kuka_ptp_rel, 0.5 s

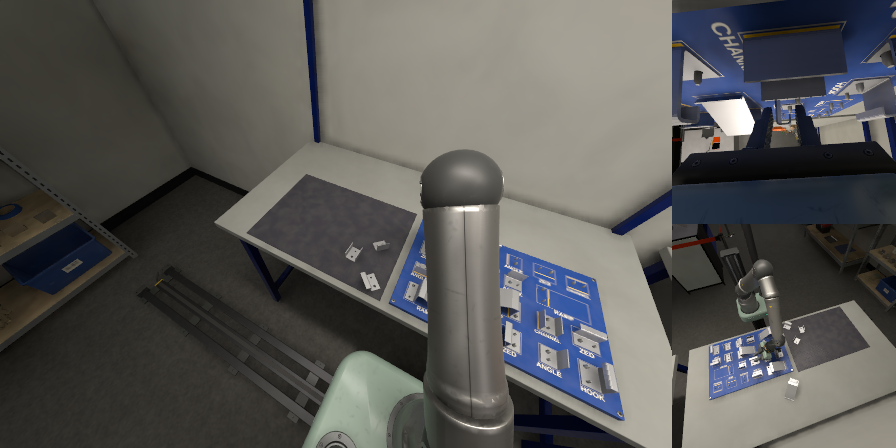R joints -35 43 -26 109 -42 55 -44, 512 -51 47, -1 -80 -60, 100 -1 0, 27. Torso joints 506. Base. Camera 0 186 660, 56 30 -77, 47 -88 0

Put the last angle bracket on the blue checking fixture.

PTP_REL {A1 -1.38, A2 -4.78, A3 2.79, A4 -1.07, A5 2.82, A6 4.99, A7 -4.43}
